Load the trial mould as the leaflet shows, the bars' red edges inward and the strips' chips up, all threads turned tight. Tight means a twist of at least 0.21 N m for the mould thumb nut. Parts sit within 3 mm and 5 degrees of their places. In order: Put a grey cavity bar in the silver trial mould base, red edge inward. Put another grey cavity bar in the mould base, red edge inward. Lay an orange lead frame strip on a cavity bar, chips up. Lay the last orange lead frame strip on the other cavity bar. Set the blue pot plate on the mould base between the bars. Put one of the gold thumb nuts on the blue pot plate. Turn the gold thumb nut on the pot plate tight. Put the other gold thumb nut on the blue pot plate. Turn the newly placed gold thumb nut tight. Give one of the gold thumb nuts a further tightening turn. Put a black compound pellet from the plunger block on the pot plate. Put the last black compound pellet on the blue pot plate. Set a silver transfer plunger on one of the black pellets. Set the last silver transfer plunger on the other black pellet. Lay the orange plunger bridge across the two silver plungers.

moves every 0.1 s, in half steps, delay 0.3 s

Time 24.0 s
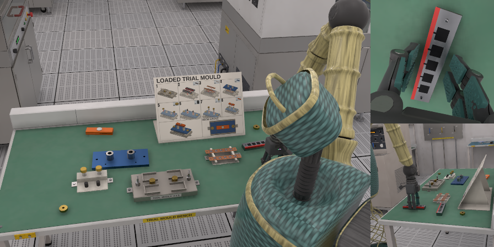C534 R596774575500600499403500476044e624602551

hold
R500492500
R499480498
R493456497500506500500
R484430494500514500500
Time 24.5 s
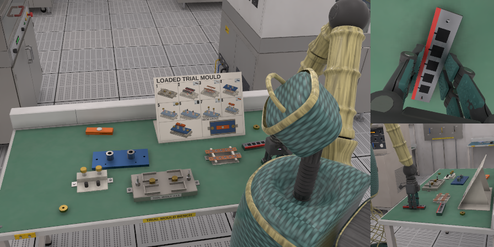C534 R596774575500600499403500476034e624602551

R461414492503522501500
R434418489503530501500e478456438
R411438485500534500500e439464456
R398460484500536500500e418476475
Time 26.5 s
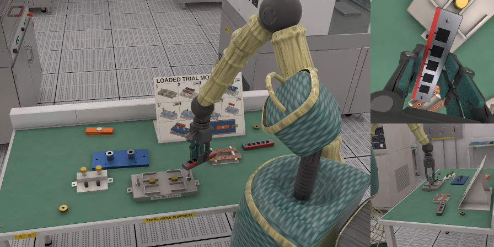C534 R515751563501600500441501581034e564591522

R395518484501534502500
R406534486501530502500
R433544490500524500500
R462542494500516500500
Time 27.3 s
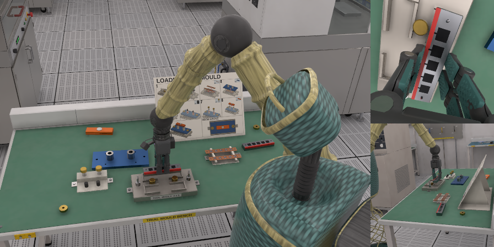C534 R481762558501600500480500598034e531605511

hold
hold
hold
R503494498
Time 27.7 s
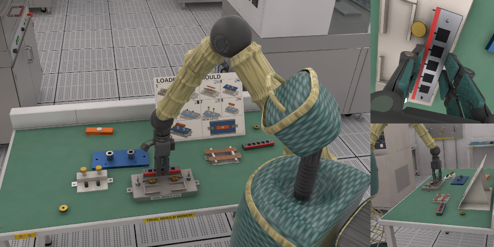C534 R480763558500600500481500598034e530606513

hold
hold
hold
R502500503
R502506506502498499500
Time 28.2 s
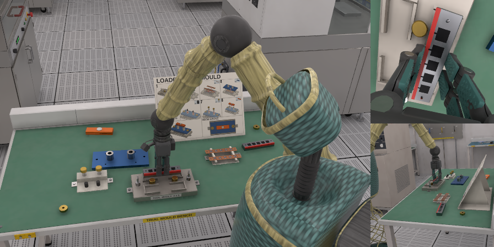C534 R481763558500600500481500598034e531606513

R502506506
R501500502
R502500499e496504498
R501506497e493506500
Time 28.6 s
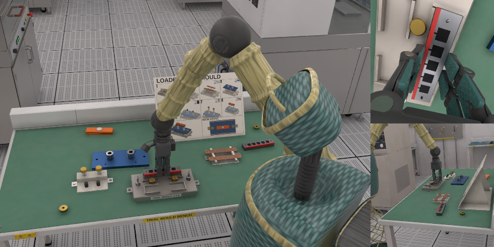C534 R481764559500600500480500598034e530606513

R499510498e492508503
R500508500e495506503
Re497504502
hold
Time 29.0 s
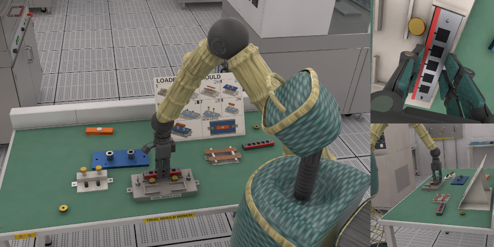C534 R481766559500600500480500598034e529608514

hold
hold
R500498500501500502518
hold
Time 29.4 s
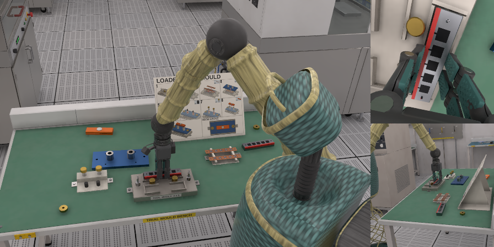C534 R481768559500600500480500598034e528609514

R501500497500500500500
hold
R500494500
R500482500
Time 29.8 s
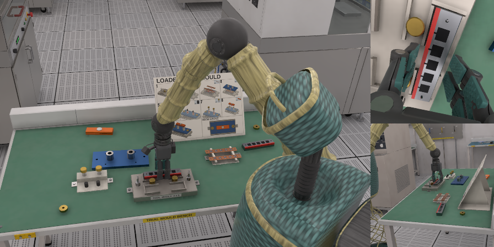C534 R481767559499600501480499598052e528608514

R503470501500504500500
R508462502500510500500
R524458515500522500500
R550458531500536500500
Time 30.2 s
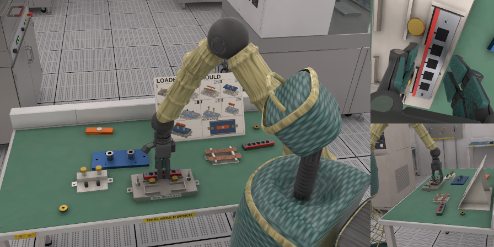C534 R481765559500600500480499598052e529608514

R572466543500548500500e529476490
R585480551500558500500e523484494
R589492553500566500500e516492502
R592498554499570498500e509498506
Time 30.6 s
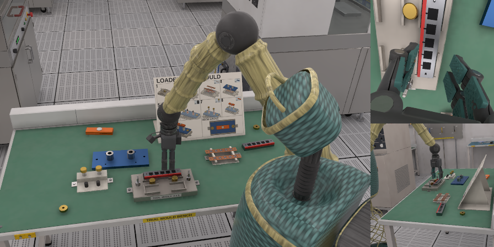C534 R489756563500600501501499600052e534602510

R592502554499574498500
R592504554502578499500
R589504553502580499500
R591504552499582498500
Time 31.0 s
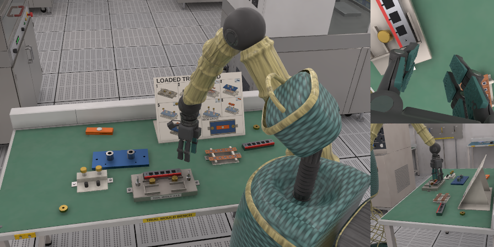C534 R506755573499600500542500591052e539600511

R592504554499584498500e485516517
R592504554502584499500e481520518
R590504555502584499500e480524523
R589502553502584499500
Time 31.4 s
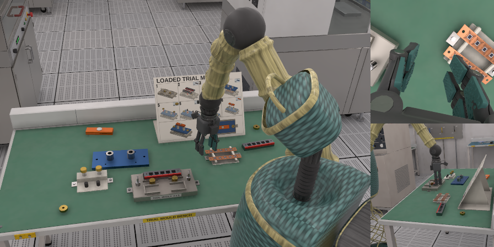C534 R528756586500600500590501544052e539601515

R590504555501582497500
R592504554499580498500
R592504554500578500500
R591504552502576499500e492534549
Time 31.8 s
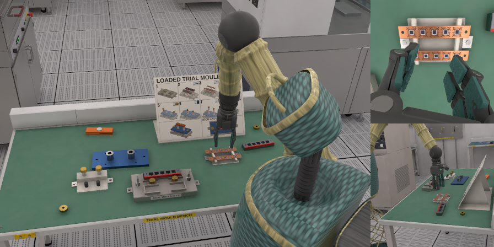C534 R545757596500600500599500490052e536605521

R591508552502572499500e491540552
R589512553502566499500e500542558
R585520551500560500500e509542564
R579530546500552500500
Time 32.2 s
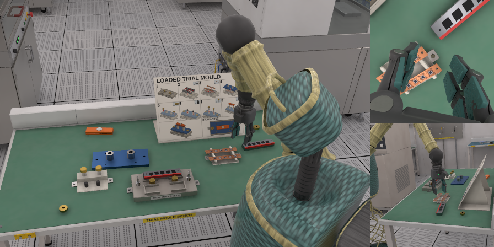C534 R568758609500600500572500431052e536612531

R558536533502540499500
R532536519502524499500
R512526507501512497500
R503512501
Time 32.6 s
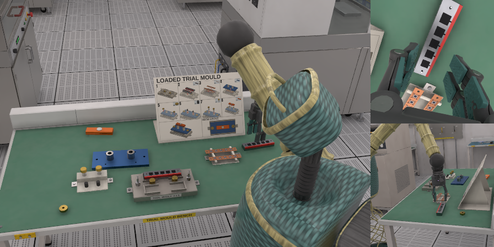C534 R586763619499600499537500407052e538620545

hold
hold
hold
hold
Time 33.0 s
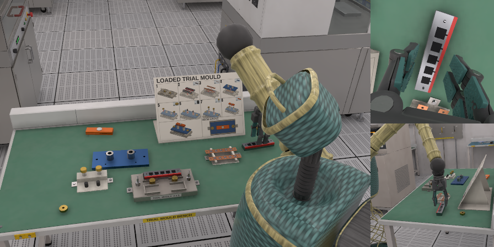C534 R588768621500600500529500404052e539625551

R497500499
hold
hold
hold
R501512497
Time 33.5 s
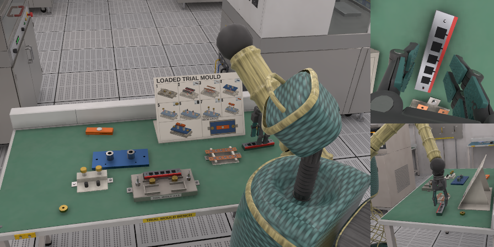C534 R588768621501600500529500404052e539625551

R501522497
R502524499
R500518500
R499514498
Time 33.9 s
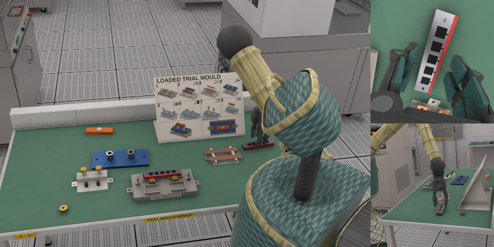C534 R588769620500600500529500404052e539626551

R499510498
R500506500
hold
hold
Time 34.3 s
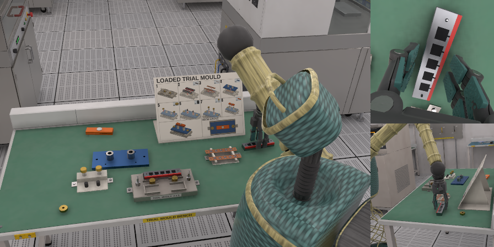C534 R588773620501600500529500404052e540628554

hold
R499498498500500500460
R500498500498500501460
R500500500500500500460
R502500499500500500460e497502499
Re497502499
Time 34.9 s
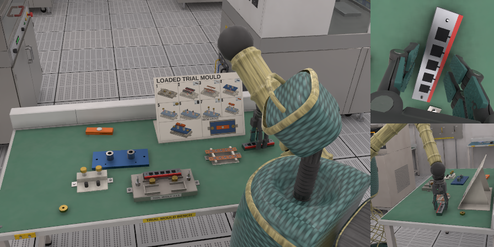C534 R588774620500600500529500404052e540628554

hold
R499494498
R499482498
R498462497500494500500
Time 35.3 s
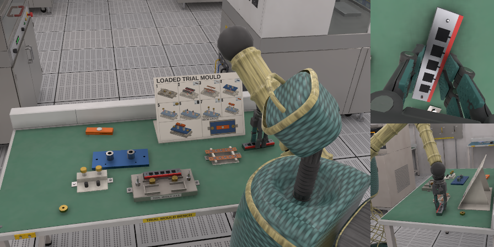C534 R588774621500600500529500404034e540628554

R494442494501484502500e499466467
R483422485501472502500
R465414470502462499500
R443422454502452499500
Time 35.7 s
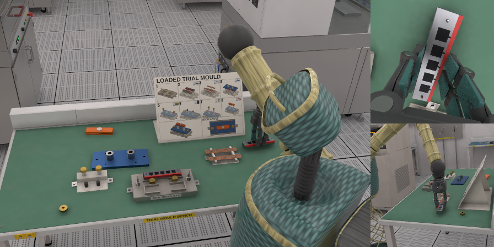C534 R588770620500600499532499405034e540626553

R428440443500444500500
R420460435499440498500e488456421
R418476435500438500500e490464427
R414486433500434500500
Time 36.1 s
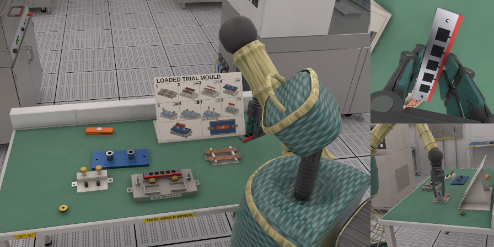C534 R579754613500600500560500420034e539615539

R413488431498430501500
R414490430498428501500
R415490432500428500500
R414490433500426500500e511476449
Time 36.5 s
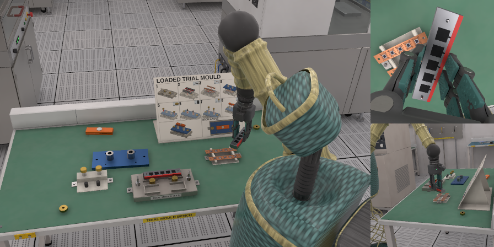C534 R561750600501600500590500457034e537606523

R413490431498424501500e510478454
R415490432498424501500
R415492432500424500500
R415492432500426500500
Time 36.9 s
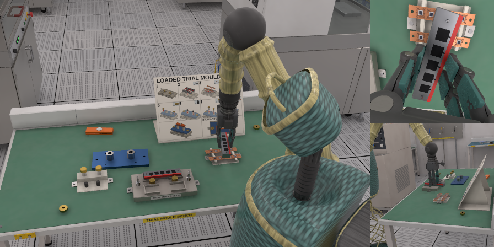C534 R543750585501600500599499510034e539599510

R414490433498426501500
R414490433498428501500e512488475
R415490432499430503500e508494476
R415492432499432503500
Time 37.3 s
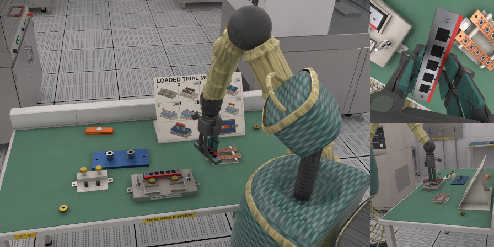C534 R524749571501600501578499562034e540595502

R414494433498434501500
R414500433500438500500
R416510433500442500500
R424526440498448501500e473518506
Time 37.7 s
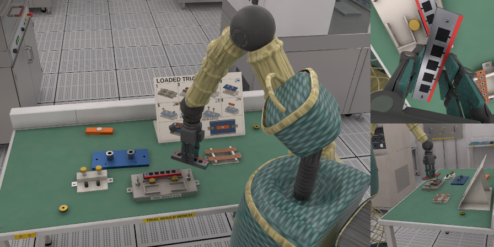C534 R506748557501600501537499593034e541593496

R436546451498454501500e464528522
R456554467498466501500e464532529
R478546481498478501500e472528531
R493528493499488503500e487516523
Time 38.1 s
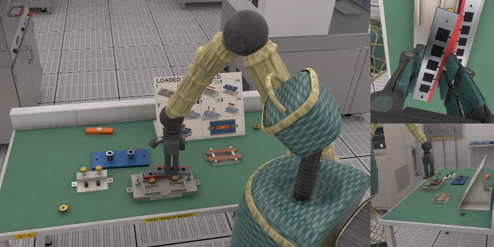C534 R489753544501600501495499600034e537596494

Re496508512
hold
R502494499
hold
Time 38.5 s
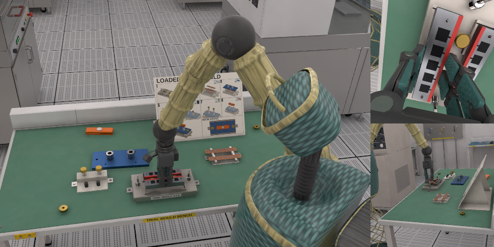C534 R484762541500600501480500598034e531601499

R500500500
R501508502
R501514502497500499500
R500514500
R500510500
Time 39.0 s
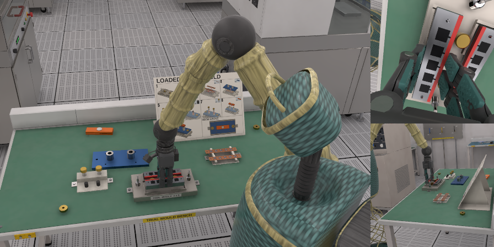C534 R484762541500600500480500598034e530602500

R502506499
R501504497
hold
R500496500
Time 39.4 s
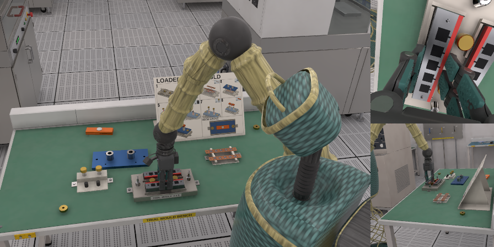C534 R484766541500600499480501598034e529604503

hold
hold
hold
R500500500501500502514
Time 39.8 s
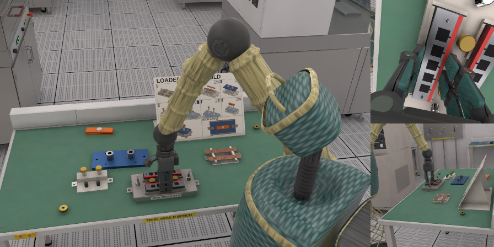C534 R485767541500600499480501598034e528604504

hold
hold
hold
R501498497
R501488497
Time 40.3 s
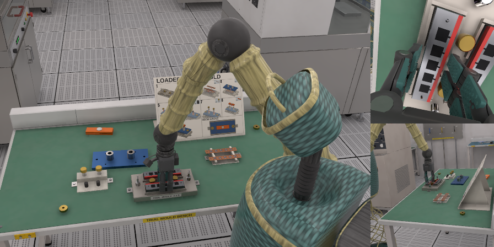C534 R484767541500600500480500598047e528604504

R502474499
R505456504
R513442513
R537440530
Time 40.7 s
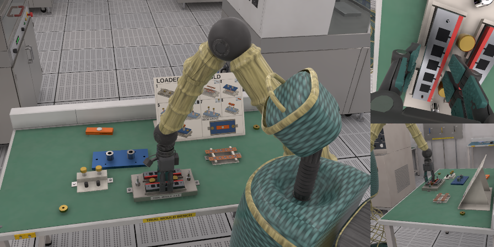C534 R484766541500600500480500598048e529604503

R560446549
R575466565e556474530
R581488571e548486542
R583506570
